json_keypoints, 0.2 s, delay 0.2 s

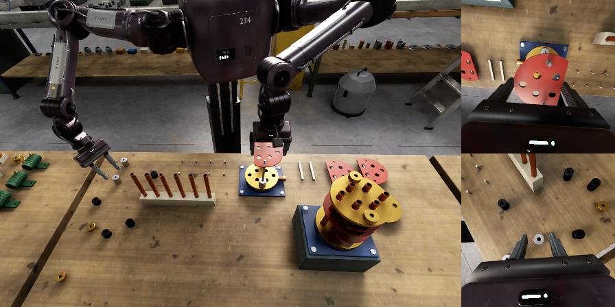R 218 -543 70, 37 34 -87, 67 -74 0, 44. L 404 23 176, -6 3 -100, -35 -94 -1, 97. Base. Camera 855 -225 736, -65 16 -75, 29 96 -4
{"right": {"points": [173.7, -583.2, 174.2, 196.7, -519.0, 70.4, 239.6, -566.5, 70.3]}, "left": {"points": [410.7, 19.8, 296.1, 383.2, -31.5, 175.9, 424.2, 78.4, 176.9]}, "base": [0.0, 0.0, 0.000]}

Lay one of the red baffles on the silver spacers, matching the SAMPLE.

{"right": {"points": [173.8, -583.2, 174.2, 196.8, -519.0, 70.4, 239.7, -566.4, 70.3]}, "left": {"points": [410.8, 20.4, 242.3, 384.8, -27.1, 122.4, 422.4, 73.6, 122.6]}, "base": [0.0, -0.1, 0.000]}
